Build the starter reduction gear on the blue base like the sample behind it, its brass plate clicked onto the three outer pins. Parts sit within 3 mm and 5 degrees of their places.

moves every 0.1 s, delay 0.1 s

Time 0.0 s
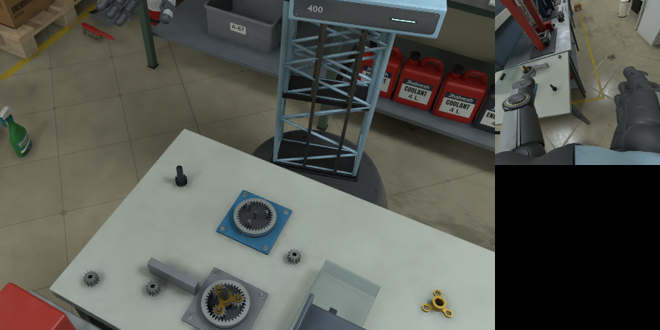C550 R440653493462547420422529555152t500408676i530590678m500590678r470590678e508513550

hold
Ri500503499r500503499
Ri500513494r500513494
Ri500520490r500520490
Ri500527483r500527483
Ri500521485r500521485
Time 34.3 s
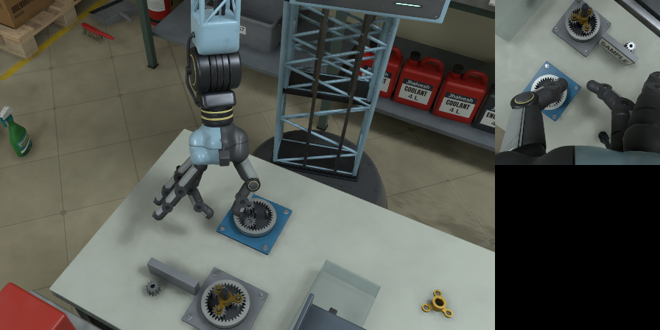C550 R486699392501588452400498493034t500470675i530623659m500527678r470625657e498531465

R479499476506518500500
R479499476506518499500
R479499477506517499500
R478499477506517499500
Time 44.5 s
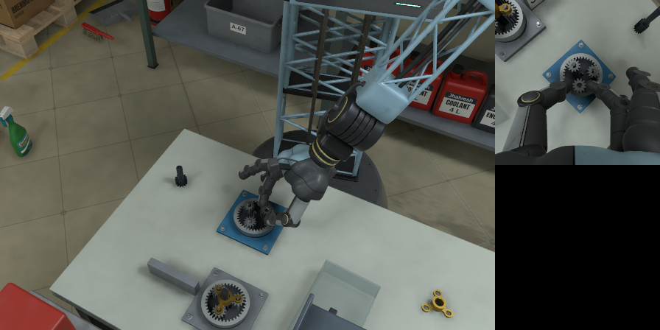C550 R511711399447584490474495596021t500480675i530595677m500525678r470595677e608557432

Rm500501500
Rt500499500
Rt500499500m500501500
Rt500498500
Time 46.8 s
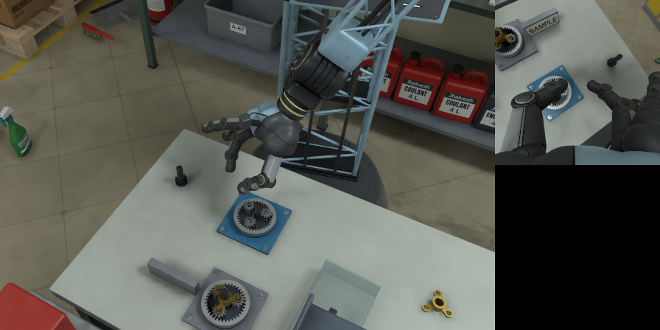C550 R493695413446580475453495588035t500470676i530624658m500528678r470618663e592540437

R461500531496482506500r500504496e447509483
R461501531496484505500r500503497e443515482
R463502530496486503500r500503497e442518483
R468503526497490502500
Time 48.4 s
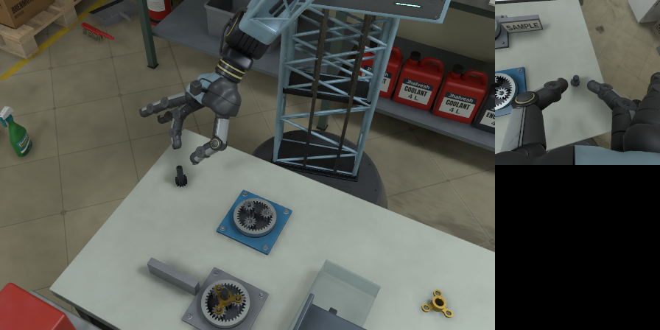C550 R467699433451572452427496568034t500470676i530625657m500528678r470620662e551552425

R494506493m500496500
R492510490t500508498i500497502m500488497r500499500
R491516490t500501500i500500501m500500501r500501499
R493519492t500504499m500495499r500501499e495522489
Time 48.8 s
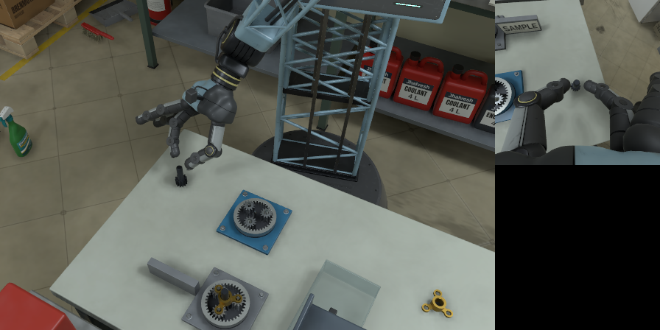C550 R465702430451572452427496568020t500476675i530623658m500520676r470622660e550555423

R496517496t500498501i500502499m500504502r500505496
R499513498
R500508500m500503501r500502498
R500503500
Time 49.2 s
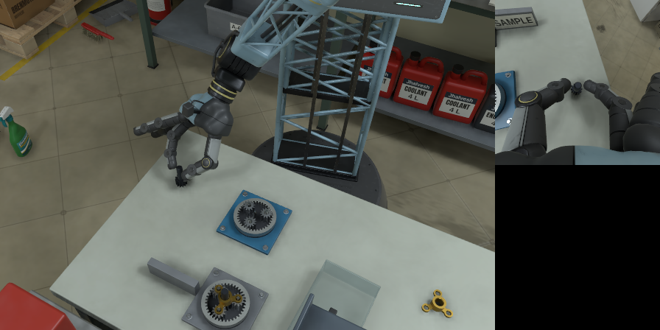C550 R463709428451572452427496568023t500476676i530625657m500522678r470625657e548563420

hold
R500500500
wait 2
Rt500502500m500498500
Rt500505500m500495500
Rm500495500
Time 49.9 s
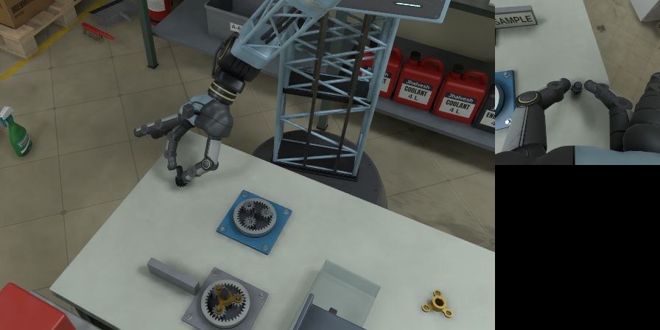C550 R463709428451572452427496568024t500475676i530625657m500523678r470625657e548564419

Rt500505500m500494500
Rt500505500m500494500
Rt500505500m500494500
Rt500502500m500499499
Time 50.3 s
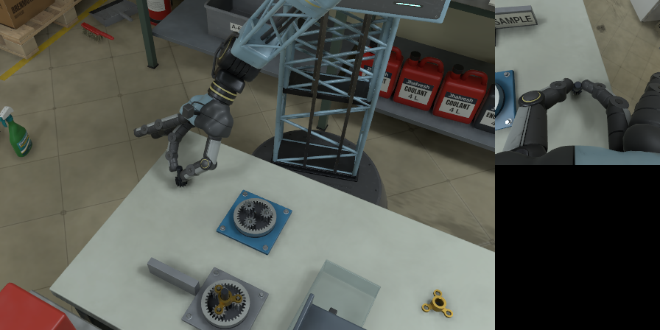C550 R463709428451572452427496568012t500481676i530625657m500516679r470625657e548564419

Rt500506497i500498501m500489495r500498502
Rt500513494i500495504m500478490r500493506
Rt500518491i500493506m500471485
Rt500517492i500492506m500472486r500492506
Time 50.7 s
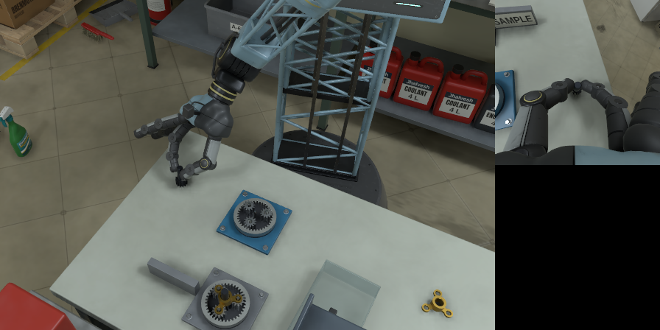C550 R463709428451572452427496568008t500483675i530622659m500515678r470622659e548564419

Rt500517492i500492506m500472486r500492506
Ri500492506r500492506
Ri500492505r500492505
Ri500492505r500492505
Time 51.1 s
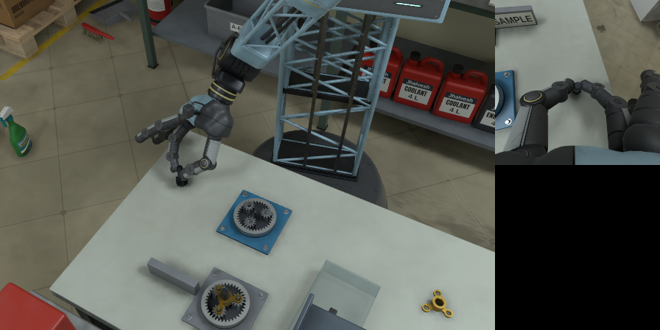C550 R463710428451572452427496568007t500484675i530613666m500514678r470612667e548564419

Ri500492505r500492505
R500497500i500492505r500492505
R500494500i500492504
R501487500
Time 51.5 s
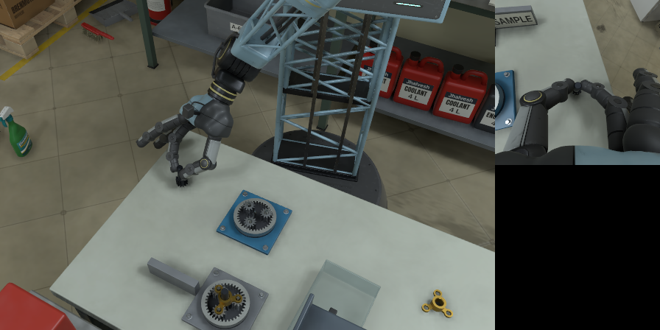C550 R463709428451572452427496568007t500484675i530603673m500514678r470603673e548563419

R502480499e508480510
R507473496500498500500i500497501e513472514
R515469491500495500500e516466518
R524470484500490500500e518465519
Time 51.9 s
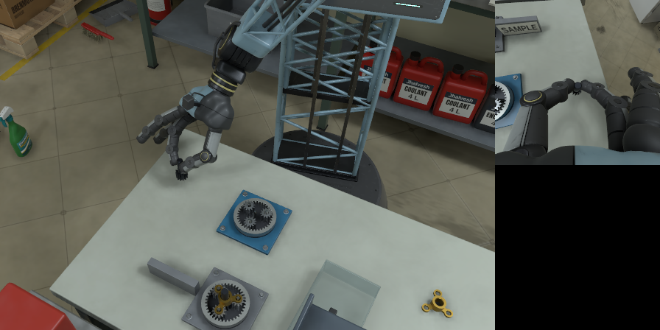C550 R464701427451572451426496568007t500484675i530597675m500514678r470600675e551555423

R532476479500486500500e519470518
R536483475500483500500e518478514
R538489474500482500500e516484511
R539494474501482500500e516490508
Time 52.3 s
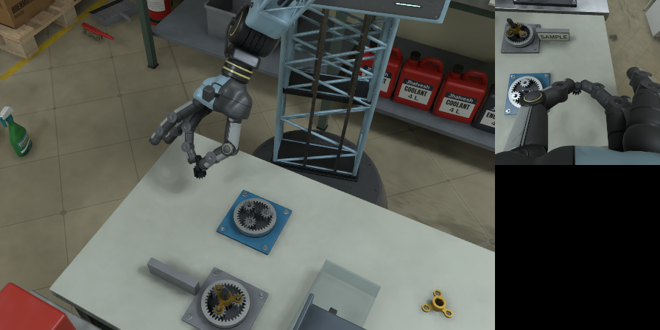C550 R477691418461572443415495553007t500484675i530595676m500514678r470599675e559542431

R539498474500482500500e514493505
R538501474500483500500e513498502
R534505477500486499500e512503498
R527510482500491499500e511509494
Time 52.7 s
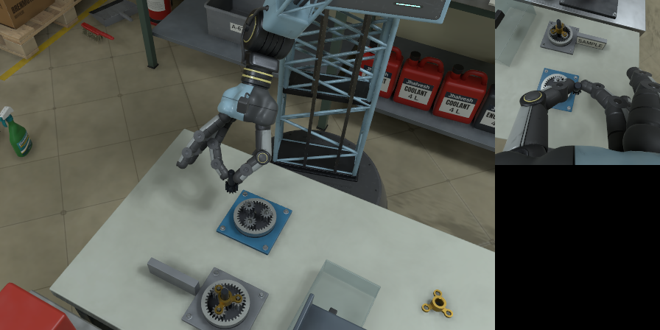C550 R494690407476573436405494529007t500484675i530595676m500514678r470599675e566539433

R520515487500495500500
R511514492
R504511497
R501507500
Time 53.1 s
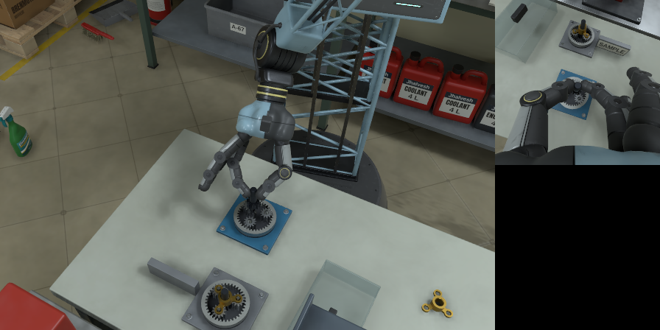C550 R503695401482573434402494520007t500484675i530595676m500514678r470599675e571544430

R500503500
R500501500
hold
R499500500500499500500
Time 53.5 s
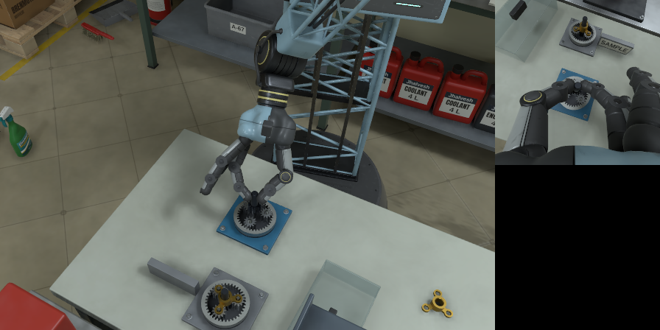C550 R504697401482573434402494520007t500484675i530595676m500514678r470599675e571546428

hold
hold
hold
R502500501
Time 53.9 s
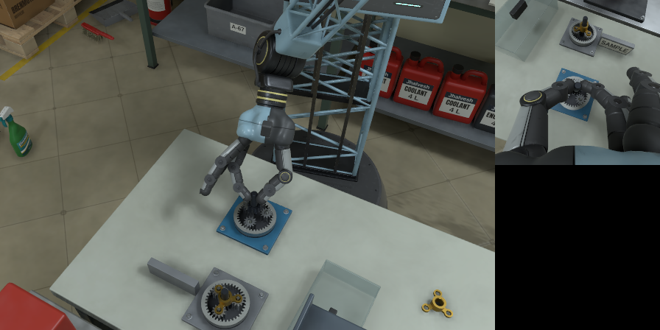C550 R504697401483573434402494519007t500484675i530595676m500514678r470599675e570546428

R502502502
R502504501
R501505501
R501505500
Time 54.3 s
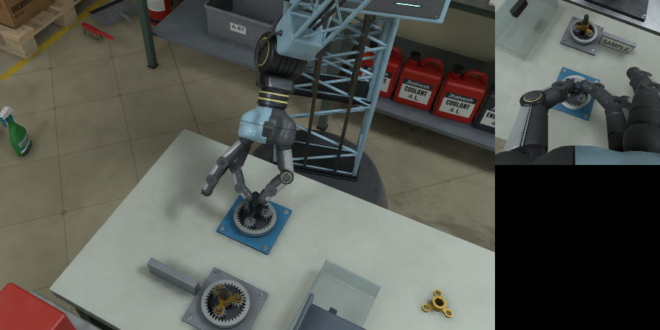C550 R504698401483573434402494519007t500484675i530595676m500514678r470599675e571547428

R500505500
R500505500
R500505501
R500505501e501507496
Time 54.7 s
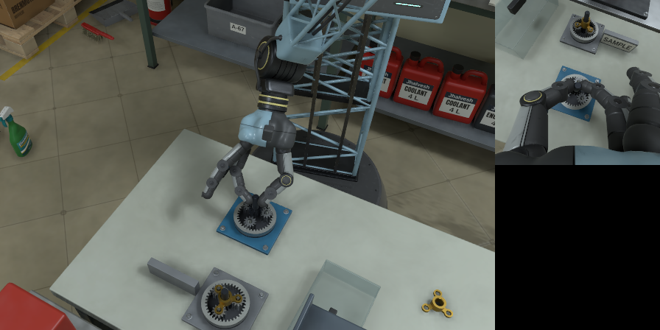C550 R504701401483573434402494519007t500484675i530595676m500514678r470599675e570549426

R500505500e501507496
R500505500e500507497
R500505500e500506497
R500505500e500506497
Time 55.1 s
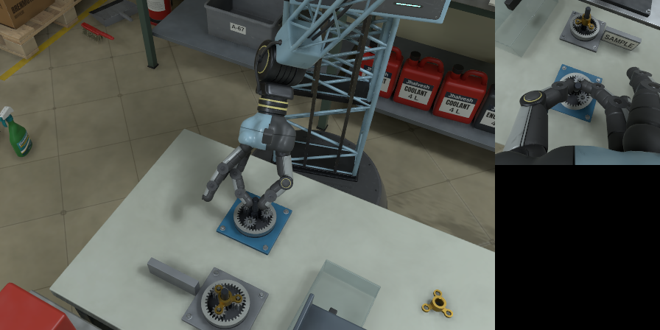C550 R504703401483573434402494519007t500484675i530595676m500514678r470599675e570552425

R500505500e499506497
R500505501e499506497
R500505501e499506497
R500504500e500505497
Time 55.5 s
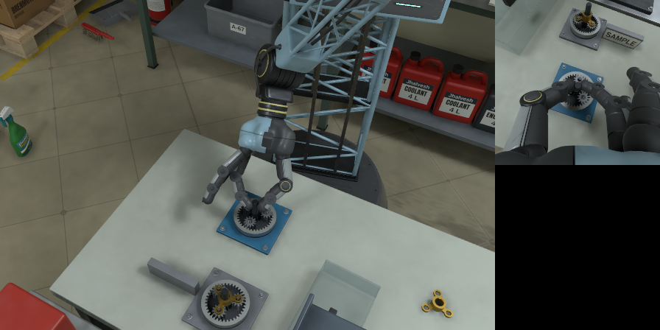C550 R504706401483573434402494519007t500484675i530595676m500514678r470599675e570555423

R500503500e500504498
Re500502499
hold
hold
hold
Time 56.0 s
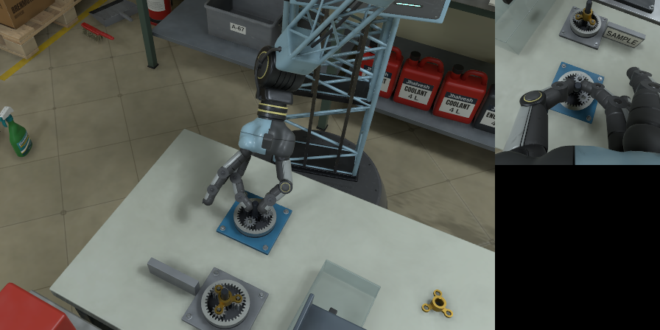C550 R504706401483573434402494519007t500484675i530595676m500514678r470599675e570556422

R500501500t500512496i500501500m500480491r500501499
Rt500496504i500509496m500500502r500508495
Rt500460510i500519489m500537508r500517489
Rt500440506i500520488m500557505r500520486
Rt500438498i500518488m500566497r500515489
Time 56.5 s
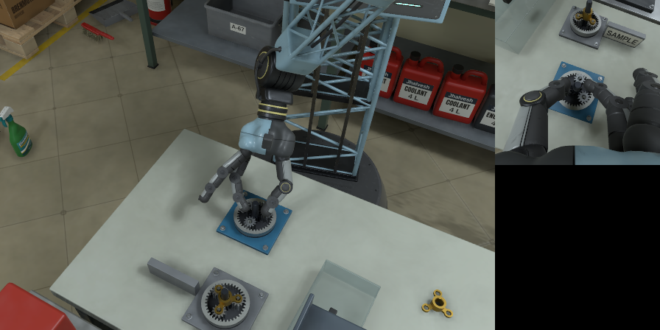C550 R504706401483573434402494519045t500465683i530608669m500533684r470611668e570556422

Ri500513490r500511491
Rt500476493m500524494r500506495
Rt500487496
Rt500491497
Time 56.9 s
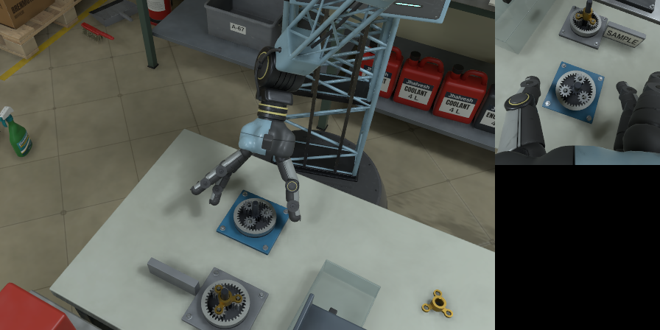C550 R504706401483573434402494519151t500414679i530624658m500588679r470624657e570556422

R500498500t500499498m500497499
R500496500t500505499m500493500
R500491500t500508499m500491500
R501485500t500509499m500490500e501483510
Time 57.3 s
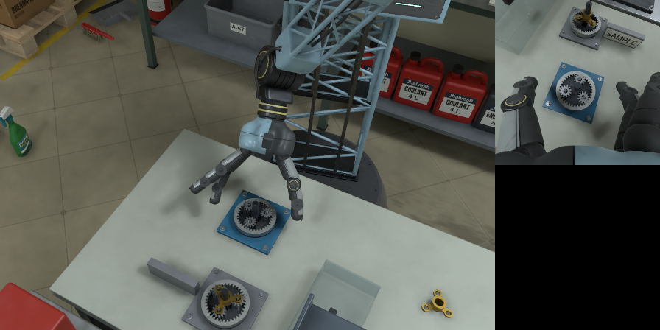C550 R504705401483573434402494519147t500413677i530625657m500584679r470625657e570556423

R506480497t500509499m500490499e507478514
R514480492500499499500t500508499m500490499e514476516
R525484485501498500500t500507499m500490499e521478517
R535490479501496500500t500506500m500490500e527483515
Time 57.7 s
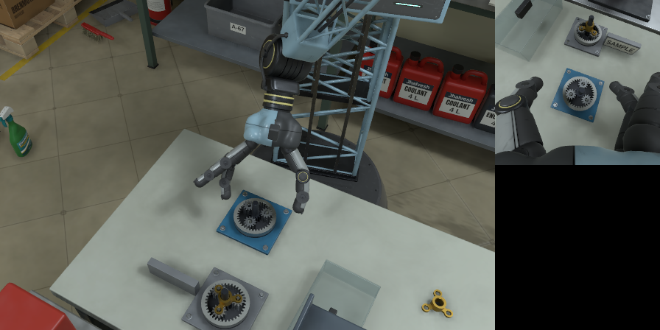C550 R508697399484573434402495519124t500424676i530625657m500571678r470625657e573547428

R542495475501493500500t500507500m500490500e529489513
R545499473502490501500t500508500m500489500e526492511
R546500473503487501500t500509500m500489500e522492511
R546499473503486501500t500509500m500489500e518493510
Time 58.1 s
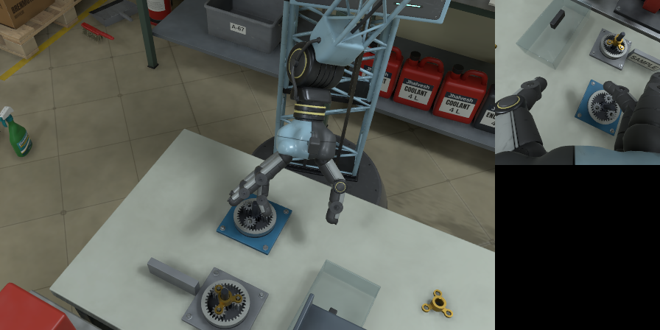C550 R527696388491575434400494507103t500432676i530625657m500558678r470625657e584542434

R547500473503485501500t500509500m500488498e515494509
R547500473503485501500t500509500m500488493e513495508
R546500473503485501500t500509500m500489488e511496508
R547499473502485501500t500509500m500490485e509496507
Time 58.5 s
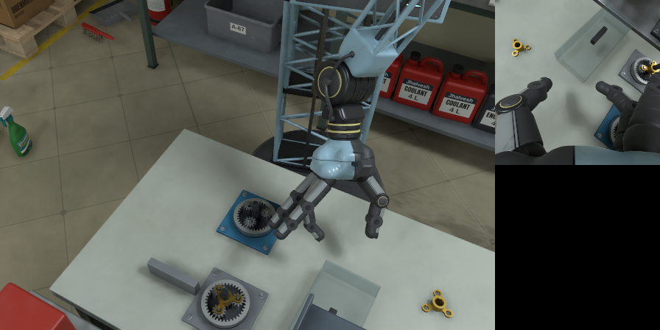C550 R547696376503578437402492485078t500441676i530625657m500542673r470625657e592539438

R546499473502485501500t500509499m500490489e507497505
R546500473502485501500t500509495m500491495e506498503
R546500472502485502500t500510490m500497499e505500502
R547500472502486502500t500511486m500497500e505501501
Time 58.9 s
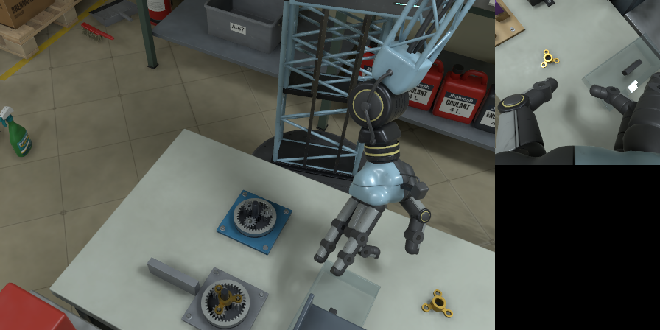C550 R567696365515580442408490463054t500453674i530625657m500530660r470625657e596538440

R544502474502489501500t500511486e506504499
R541506477501492501500t500510491
R533510481500495501500t500505499m500498499
R524514486500497500500t500499504i500498502m500492497r500496503
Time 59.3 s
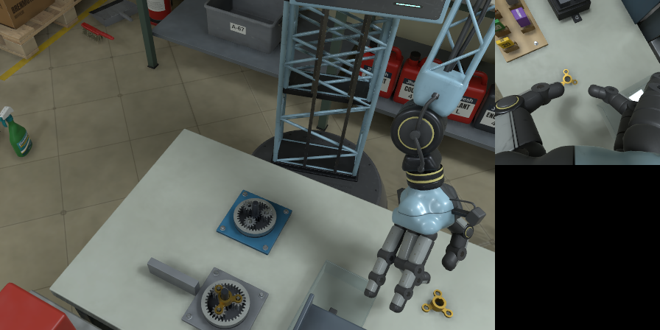C550 R587699353521582446415489449038t500467658i530625657m500528660r470625657e600541439

R515515491t500496501i500500499m500500499r500500499
R506513496t500500498m500502501r500501499
R503509499t500502497
R501506501i500503497e506506498
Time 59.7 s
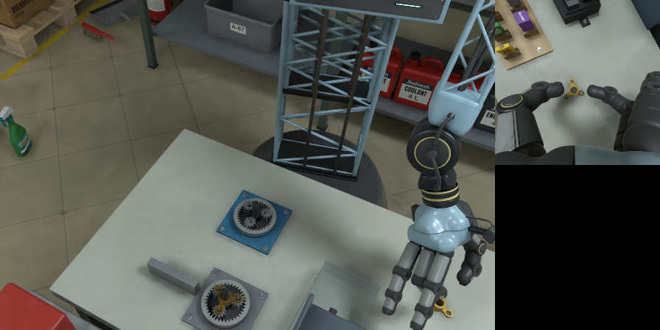C550 R592704351522582447415489448038t500465659i530621661m500527660r470624657e601545437

Rt500503499e505503499
Rt500503500i500503497
hold
R499500500i500503497
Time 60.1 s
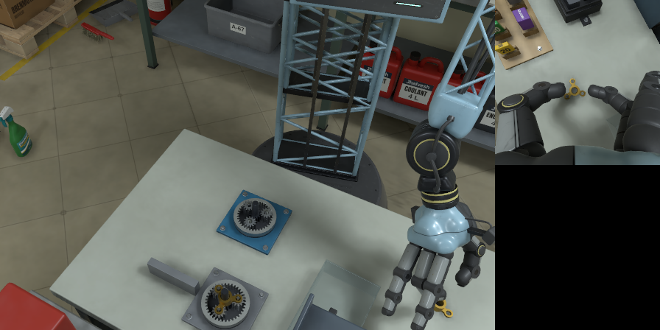C550 R592705351523582447415489448036t500468658i530619662m500528660r470625657e603547436

Ri500506495
R500501500
R500504500i500505496
R500510500i500503497
R499517500500499501500
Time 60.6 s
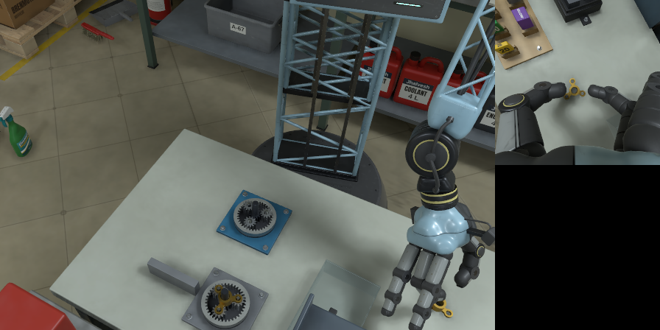C550 R592705351523581447415489448035t500469658i530623658m500528660r470625657e603547436

R499523500
R500527500e511526490
R500526500e512526491
R500520500
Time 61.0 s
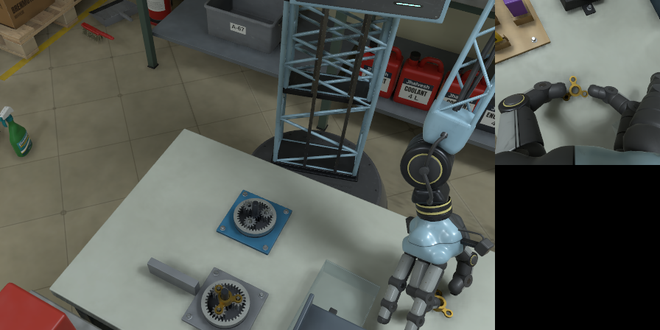C550 R591715350522582447416489447035t500469658i530625657m500528660r470625657e606555432

R500512500
R500506501
R500503500
hold
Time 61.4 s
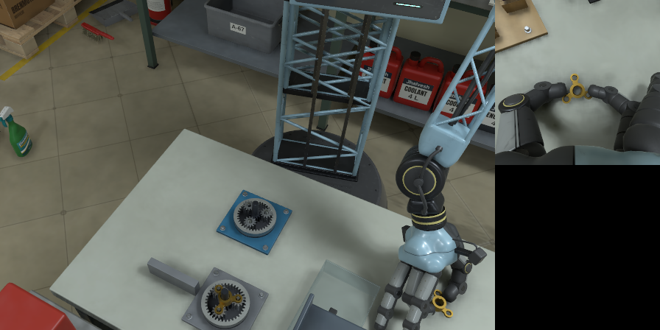C550 R592721350522582447416489447035t500470658i530625657m500528660r470625657e608561430

hold
Rt500501501m500498500
Rt500504501m500495500
Rm500495500
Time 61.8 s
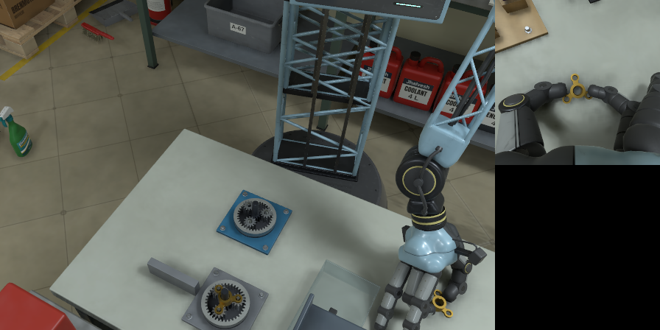C550 R592721350523582447416489447034t500470657i530625657m500527660r470625657e607561429

Rt500504500m500495500
Rt500503500m500495500
Rt500503500m500495500
Rm500498500
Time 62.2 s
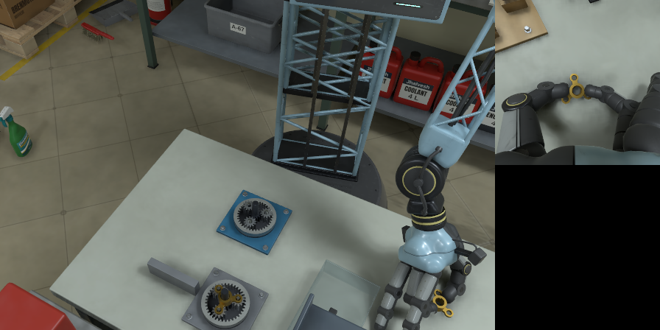C550 R592721350523582447416489447023t500475657i530625657m500521661r470625657e607561429

Rt500499500i500499501m500498499
Rt500501499i500496504m500495497r500496504
Rt500502498i500493506m500493496r500493506
R500501501t500502499i500493506r500493506
Rt500504500i500492506m500493498r500492506
Rt500504500i500492506r500492506
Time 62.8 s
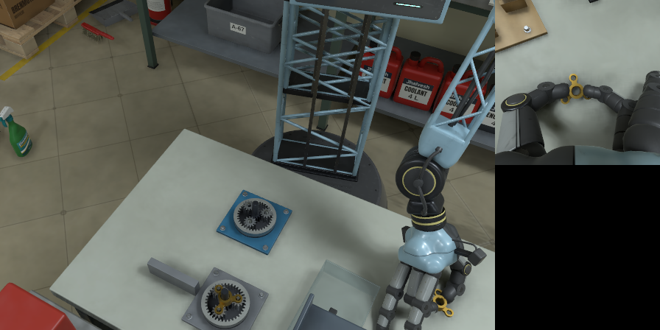C550 R592721350522582447416489447021t500475657i530619662m500519659r470620661e608561429

Ri500492506r500492506
Ri500492505r500492506
R500501500i500492505m500493497r500492506
R500499500i500493504
